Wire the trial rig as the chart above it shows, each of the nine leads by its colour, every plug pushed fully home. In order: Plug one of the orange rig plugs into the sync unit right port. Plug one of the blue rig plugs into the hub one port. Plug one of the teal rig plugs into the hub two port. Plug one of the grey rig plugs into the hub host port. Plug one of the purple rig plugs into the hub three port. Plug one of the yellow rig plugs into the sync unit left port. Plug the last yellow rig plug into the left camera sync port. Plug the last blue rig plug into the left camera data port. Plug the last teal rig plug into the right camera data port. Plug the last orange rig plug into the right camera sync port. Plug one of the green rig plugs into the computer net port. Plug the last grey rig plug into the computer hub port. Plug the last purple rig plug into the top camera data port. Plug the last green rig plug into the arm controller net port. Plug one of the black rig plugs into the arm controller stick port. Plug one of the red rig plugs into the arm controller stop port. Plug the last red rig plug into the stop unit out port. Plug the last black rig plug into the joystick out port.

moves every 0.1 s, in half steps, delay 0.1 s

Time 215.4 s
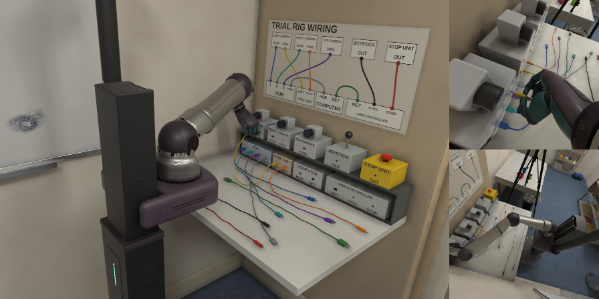C522 R536635641518590539562520424000t518535606i519556608m506545562r490543556l478542551e512563555

hold
Rt501511494
Ri502489493
Rt502514493i503487492
Rt501516491i502484489
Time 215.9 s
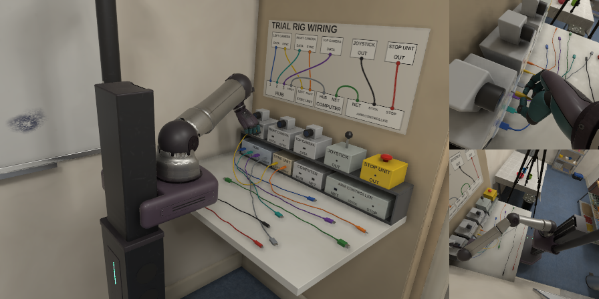C522 R536635642518590539562520424000t519535606i520556608m506545562r490543556l478542551e512564556

R500496500t502518490i501482486
Rt502517490i503483488
Rt502512494i502487492r500501499l500501499
Rt502510495i502489493
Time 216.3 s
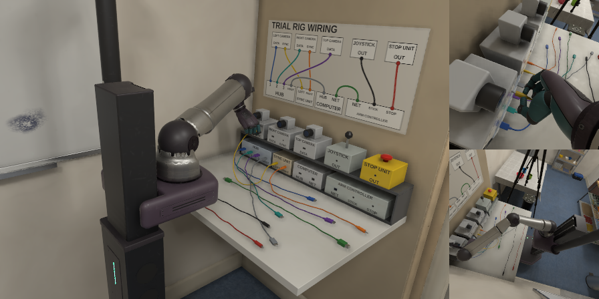C522 R536635642518590539562520424000t518536606i519556608m506545562r490543556l478542551e512564556

Rr500500499l501500500
Rt502513493i502486490
Rt502515492i501483488r500499500
Rt502517490i502482486
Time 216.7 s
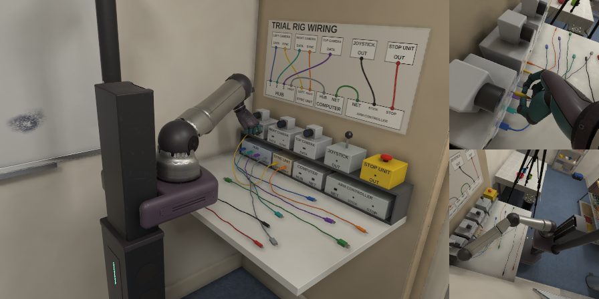C522 R536635642518590539562520424000t519535606i521556609m506545562r490543555l478542550e512564556

Rt502513493i503486491r499500500
Rt501510495i502489493
R500496498506500503500
R504496499514500511500t501512494i501487491
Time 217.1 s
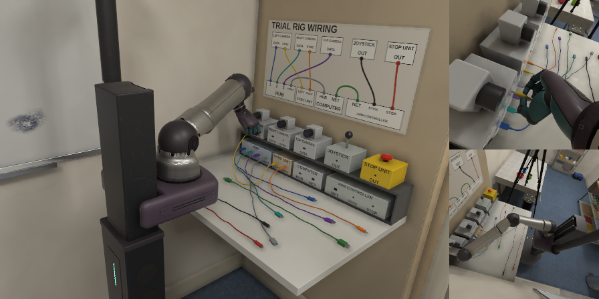C522 R536635642518590539562520424000t519535606i520556608m506545562r490543555l478542551e512564556

R507494504521500516500t501514493i497483487
R507494504527500520500t503516491i498481485
R508496502526500521500t504518490i502480484
R508496500528500522500t505520488i504479483
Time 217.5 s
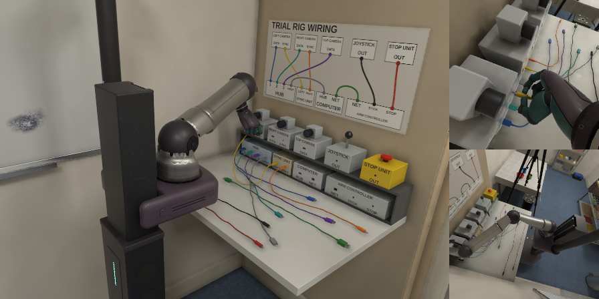C522 R537635642512588546560531426000t517536606i520556609m506545562r490543556l478542551e516562552

R510498500528500522500t505522486i505478482
R512498502528500522500t506522486
R510498502523500519500
hold
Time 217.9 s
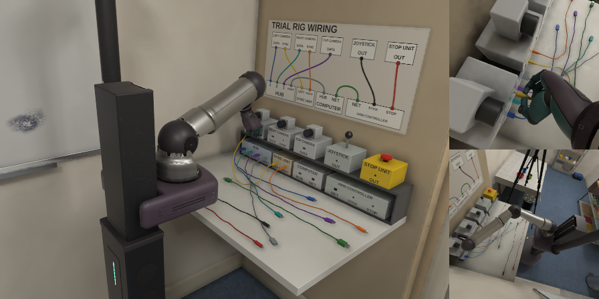C522 R537634643503581559555548432000t516536606i519556608m506545562r490543556l478542551e524560545

hold
hold
hold
R506496501491500492500
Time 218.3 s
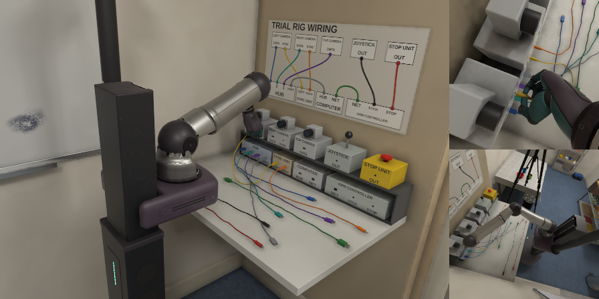C522 R537634644498577564553555435000t516536606i519556608m506545562r490543556l478542551e527560542

R508494502481500484500
R507494504472500476500
R507494504467500473500
R507494505467500471500
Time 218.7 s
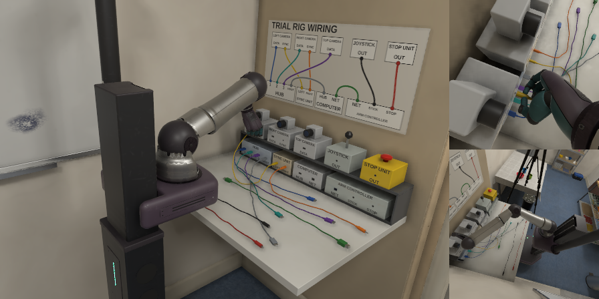C522 R537634644503582558556546431000t516536606i519556608m506545562r490543556l478542551e523560546

R509494506465500471500
R509494506467500469500
R509494506467500471500
R507494505467500469500
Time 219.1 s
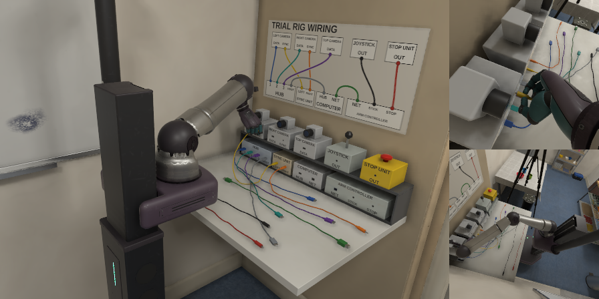C522 R538635644515590541561524425000t516536606i518556608m506545562r490543556l478542551e512565556

R504496503467500471500
R502494500476500479500
hold
hold
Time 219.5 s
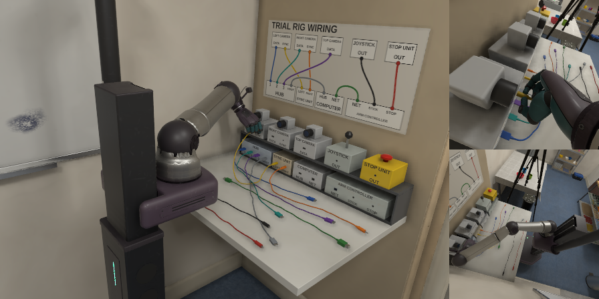C522 R539635644529592526563502423000t516536606i519556608m506545562r490543556l478542551e501573563

hold
hold
R504494499500500498500
R504494499502500500500
R506494499511500506500
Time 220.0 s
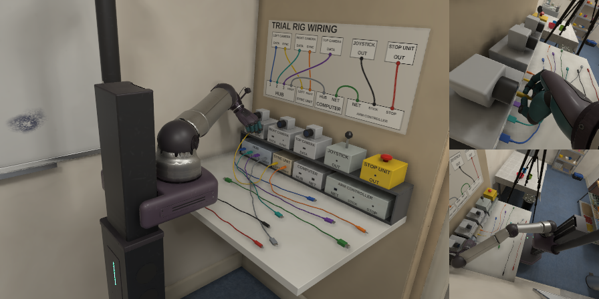C522 R539635644530592523563499423000t516536606i519556608m506545562r490543556l478542551e499574565

R506494499520500514500t507521487i506477481
R508494500527500520500
R510494500528500522500
R510494502521500518500
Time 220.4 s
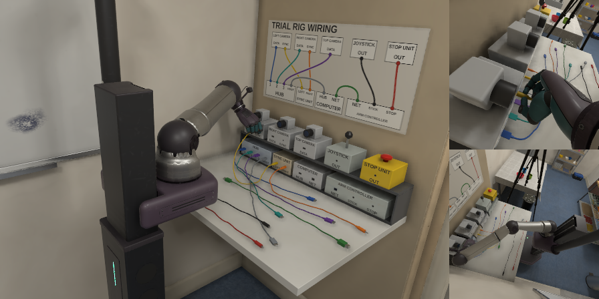C522 R539635644525592530563508423000t516536606i518556608m506545562r490543556l478542551e504570561

R508494502514500511500
hold
hold
hold
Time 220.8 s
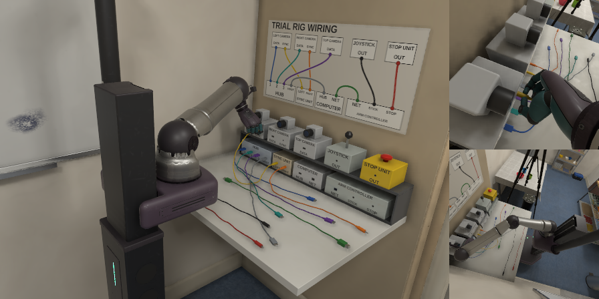C522 R539635644519590539562520424000t516536606i518556608m506545562r490543556l478542551e510567558

hold
R504494499
R503496496t506517491i505482487
R499496494500500500500t502506497i501493496
R498496491t500499500i500501500
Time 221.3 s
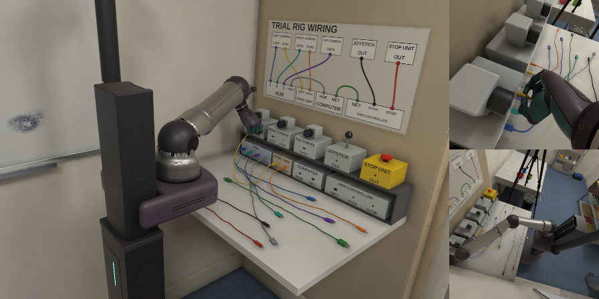C522 R539635644518590539562520424000t516536606i518556608m506545562r490543556l478542551e511566557

Rt500496501i500503500
R497498493t500495501i499505500
Rt501494501i499507499m500499505r500498504l500499504
R495496495t501495500i499505500m500498507r500499504l500499503
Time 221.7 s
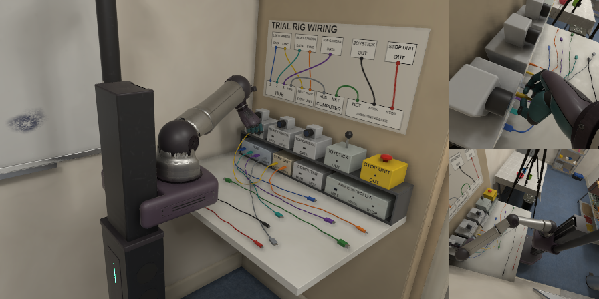C522 R539634644519590539562520424005t516532607i518559608m506545562r490543556l478542551e511565557

R492488490t501500500i500502500m500499508r500498507l501498506
R487478483m500500507l500500503
R481466470496496499500m500500505r500500504l500500503
R482458458492492498500r500500502l500500502
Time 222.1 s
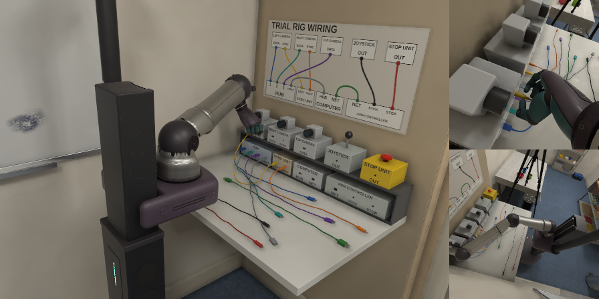C522 R538633643518590539562520424009t517530607i518563608m506544571r490541562l478540556e512564556

R493460442486482499500r500500502
R508468430478474498500m500500501
R525484425472466497500r500500502l501500501
R537496426470464496500t500495500i499505499
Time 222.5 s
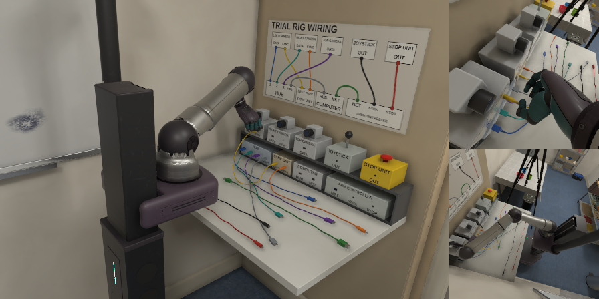C522 R536628635516592535568515428008t517531607i518563608m506543574r490541565l478540558e515556550

R544506429468462496500
R548512432468462496500l500499501
R548514432468462496500
R548514434468462496500
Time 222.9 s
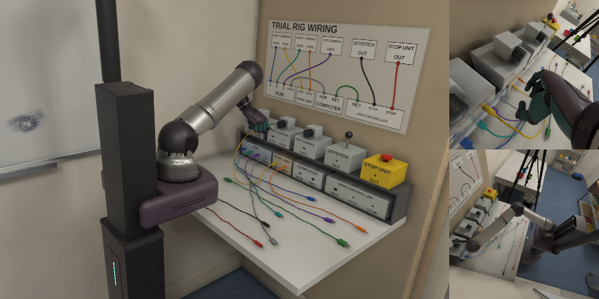C522 R542628624513597522582502442015t517526607i517568607m506543574r490541566l479540559e520550543

R548514434470462496500
R550514434471462494500
R548516434470462496500
R548516432469462494500
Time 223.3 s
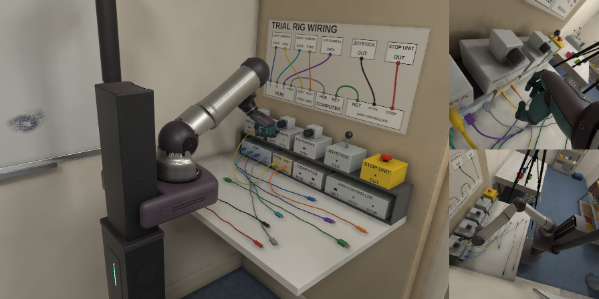C522 R550631613512599508592492461015t517526607i517568607m506543574r490541566l478539560e524547536

R548514434468462496500
R548516434468462496500e522490460
R548516434468462496500e522490460
R548516432471462494500
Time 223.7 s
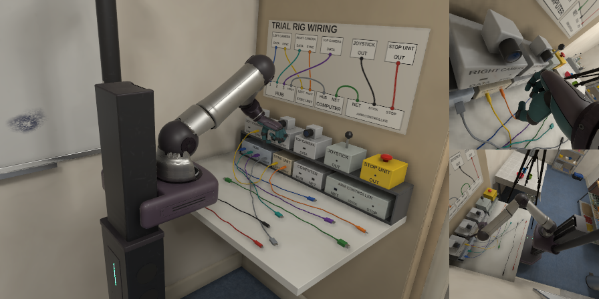C522 R557633602514599493597485483015t517526607i517568607m506543574r490541566l478539560e528544530

R546516432471462494500
R546516434470462496500
R546516434468462496500
R548516434468462496500
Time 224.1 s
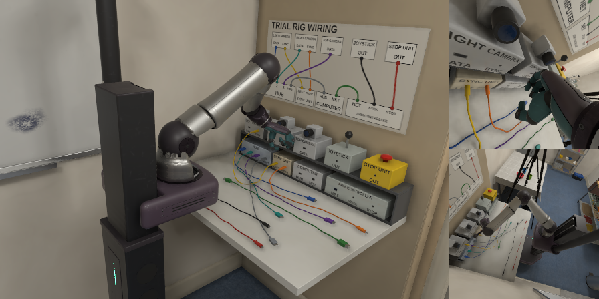C522 R565636591520596480598481507015t517526607i517568607m506543574r490541566l478539560e530542523

R546518432469462494500
R546518432471462494500
R544518431470462496500
R546518432470462496500
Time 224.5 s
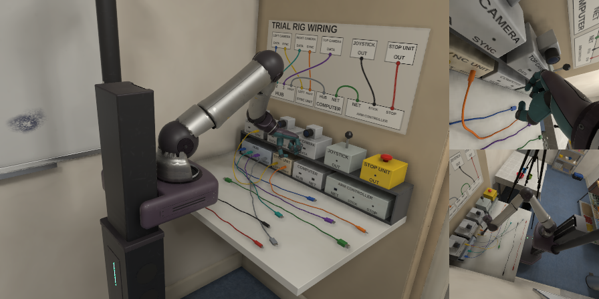C522 R573639581528591469594482530015t517526607i517568607m506543574r490541566l478539560e532539518

R544518433468462496500e512492462
R546518432469462494500
R544520431469462494500
R544524431471462494500
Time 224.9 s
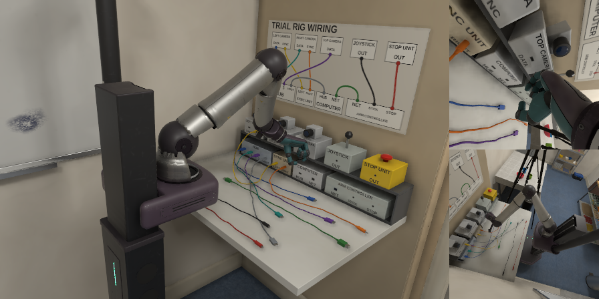C522 R580642570537584460585487552015t517526607i517568607m506543574r490541566l478539560e533537512

R544540433470462496500
R541556437472464497500
R532570449478472498500e533540488
R521572465484482497500
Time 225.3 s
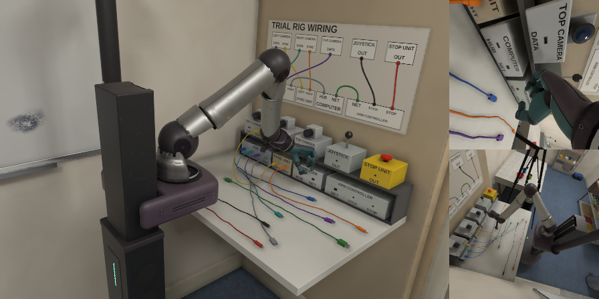C522 R588647559548576456572496570015t517526607i517568607m506543574r490541566l478539560e535538507

R510564480492490498500
R504552491
R501532496
hold
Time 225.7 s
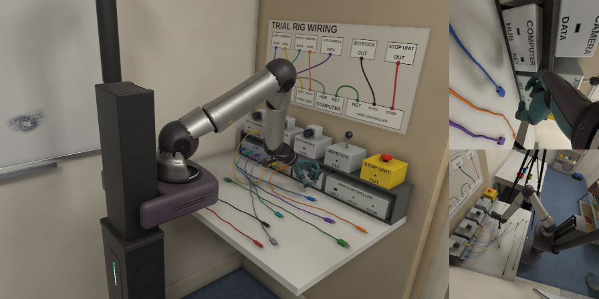C522 R591658555552572455566500576015t517526607i517568607m506543574r490541566l478539560e540545507

hold
hold
hold
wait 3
R496514499500498500500
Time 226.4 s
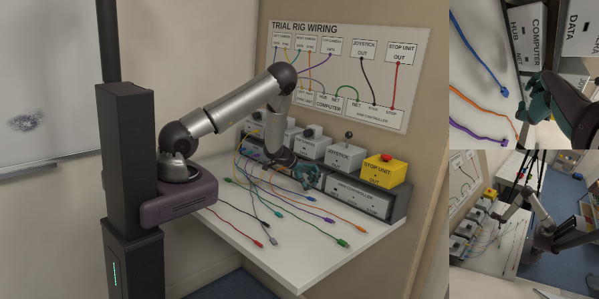C522 R591660555552572455565500576015t517526607i517568607m506543574r490541566l478539560e541546508

R496530501500496500500
R493546503500494500500
R493552505500494500500e520546510
R493548503500494500500
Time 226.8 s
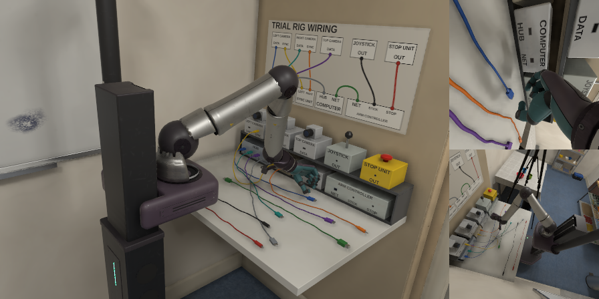C522 R591665556553572456564500577015t517526607i517568607m506543574r490541566l478539560e542549509

R496542501
R498530500
R498524500
R498516498
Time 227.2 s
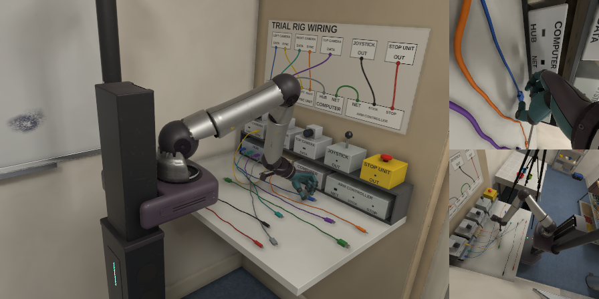C522 R590671556554572457562500578015t517526607i517568607m506543574r490541566l478539560e544555510

R498512498
hold
hold
Rt500499500
R500502498
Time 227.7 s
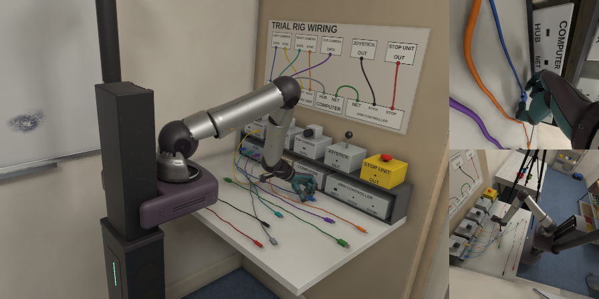C522 R590673556554572457562500578015t516526606i517568607m506543574r490541566l478539560e545557511

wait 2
Rt501505500i500496500
Ri500496501
R498502498
Ri501496500
Ri501495500
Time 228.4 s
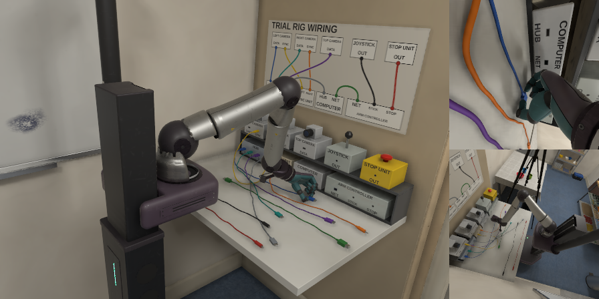C522 R590673556554572457562500578010t517529606i517565608m507543574r490541566l478539560e545557511

Rt500497500
Ri500495500
Ri500496501
Ri500496501
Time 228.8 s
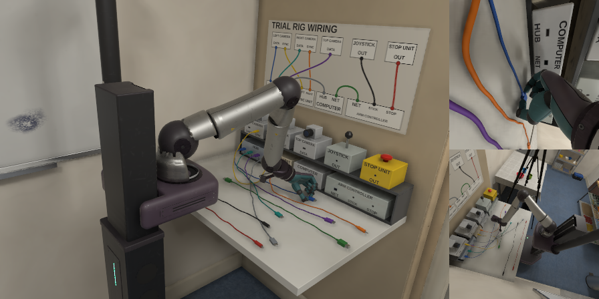C522 R590673556554572457562500578009t517528606i518561607m507543574r490541566l478539560e545557511

Ri500495500
hold
Ri501495500
Rt500501500i500499500
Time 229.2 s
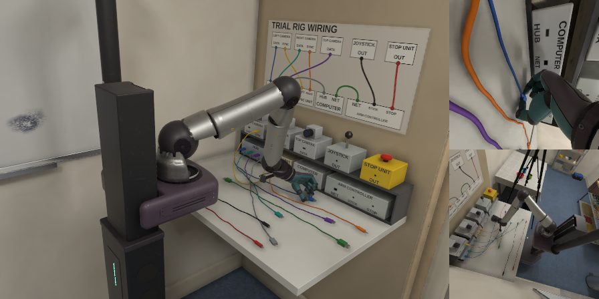C522 R590673556554572457562499578008t517527606i518558608m507543574r490541566l478539560e545557511

Rt500503499i500498499m500500499r500500499l501500499
Rt501506498i501496497m500500497r500500497l501500497
Rt501506498i501495497
Rm500500497r500500497
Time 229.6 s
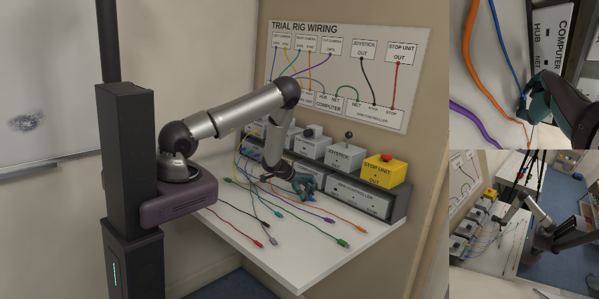C522 R590673556554572457562500578006t517530606i518558607m507544572r490541564l479539558e545557511

Rt500503498m500500497r500500497l501501497
Rm500500497
R500504500m500500497r500500497
Rm500500497r500501497l500500498
hold
Rm500500497r500501497l500500498
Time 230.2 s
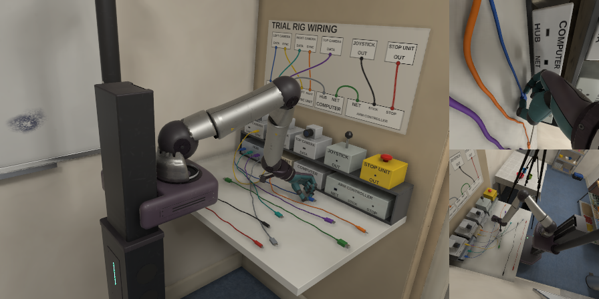C522 R590673556554572457562500578006t517531606i518559607m507544567r490541559l479540554e545557511

hold
hold
Rm500501498r500501498l500501499
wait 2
R498494502t501508496i503487494m500500501r500500501
R495480503t502516491i504481488l500500501
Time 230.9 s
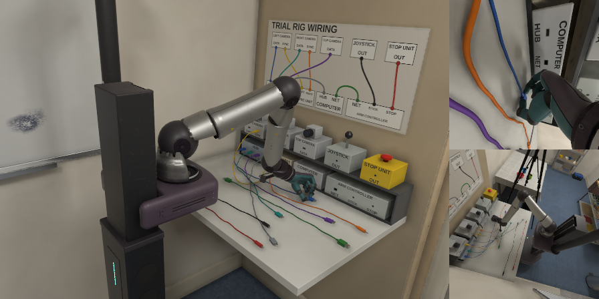C522 R590673556554572457562500578006t517531606i518559607m507545563r490542556l478541551e545557511

R490464508t502520488i503478484l500501500
R486450509t503522487i500476483m500500499r500501499e482462497
R483424515t503519489i503478485m500501498l500501499e473442495
R480402518t502514491i503481488m500501497r500501498l500501498e465428489
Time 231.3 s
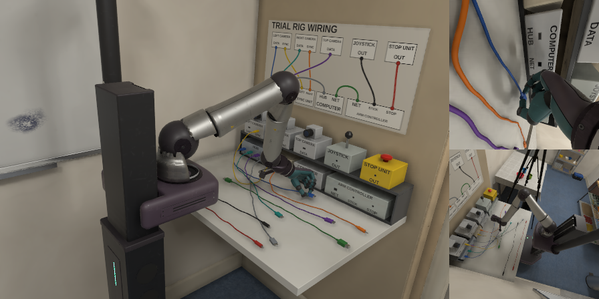C522 R589667558554572457562500578005t518531608i519558609m507545564r490543557l478542551e543553511

R477382526t501510493i503485491e454414487
R469374533500496500500m500500499e444408485
R451380543500486500500m500500501l501500501e439412488
R432396556500476500500e441424490
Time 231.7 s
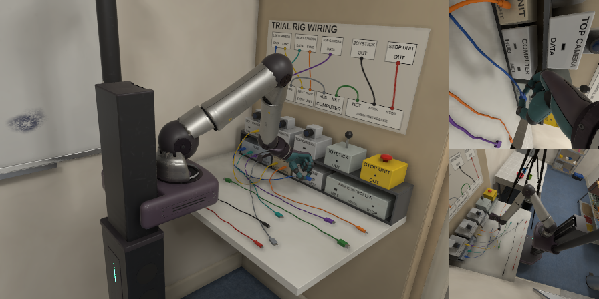C522 R585650562555572458561500579006t518531608i518558609m507545561r490543555l478542550e537541509

R414426565500464500500e452444497
R405454569498456500500e463462501
R401476570498452500500e474478507
R398486572500450500500e482486509
